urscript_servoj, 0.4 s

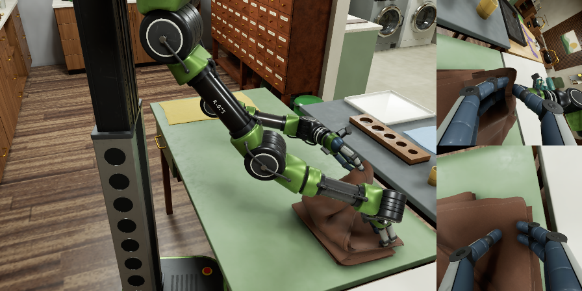R joints 14 31 45 48 -83 47, 685 -259 856, 37 12 -92, 21 -98 -4, 24, tips 0 -21 145, 12 20 147, -12 20 147. L joints -17 13 71 103 -52 46, 652 -99 996, 63 -63 -46, -15 -67 72, 2, tips 0 10 143, 12 -8 144, -12 -10 145. Torso joints 733. Base. Camera 136 -1063 1687, 5 85 -52, 100 -6 0
servoj([0.2449, 0.5473, 0.7917, 0.8355, -1.4421, 0.8149]) # right
rq_move(206) # right
set_thumb([0.000, -0.021, 0.145]) # right
set_index([0.012, 0.020, 0.147]) # right
set_middle([-0.012, 0.020, 0.147]) # right
servoj([-0.2912, 0.2301, 1.2412, 1.8018, -0.9016, 0.7990]) # left
rq_move(251) # left
set_thumb([0.000, 0.010, 0.143]) # left
set_index([0.012, -0.008, 0.144]) # left
set_middle([-0.012, -0.010, 0.145]) # left
set_torso([0.733])
set_base([0.000, 0.000, 0.0000])

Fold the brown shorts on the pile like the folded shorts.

servoj([0.2466, 0.5573, 0.7591, 0.8428, -1.4324, 0.7968]) # right
rq_move(197) # right
set_thumb([0.000, -0.021, 0.146]) # right
set_middle([-0.012, 0.029, 0.150]) # right
servoj([-0.3148, 0.1968, 1.3829, 1.4254, -0.7561, 1.1395]) # left
rq_move(255) # left
set_thumb([0.000, -0.005, 0.135]) # left
set_index([0.012, 0.004, 0.139]) # left
set_middle([-0.012, 0.003, 0.139]) # left
set_base([0.000, 0.000, 0.0002])
